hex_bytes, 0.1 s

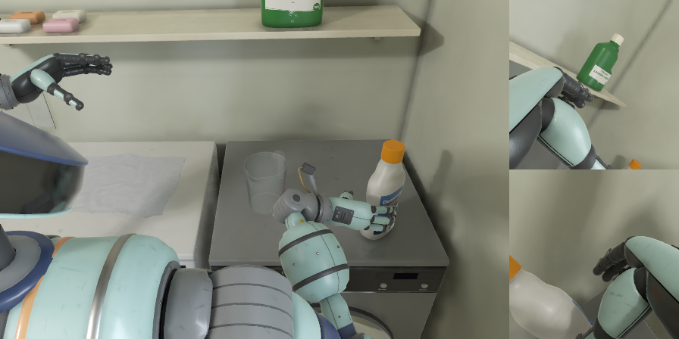R 250 614 702, 56 40 72, 79 0 -61, 88, tips 15 -4 124, 21 99 125, 4 98 125, -12 99 122. L -315 301 702, 96 24 -14, -21 32 -93, 96, tips 15 12 123, 21 -106 124, 4 -106 125, -13 -107 122. Camera 775, -2 59 81, 100 3 0

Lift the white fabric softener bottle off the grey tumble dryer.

81880A849800800800164800800800800800800800800800800800800800800800800800800000800800800800800800800800800800800800
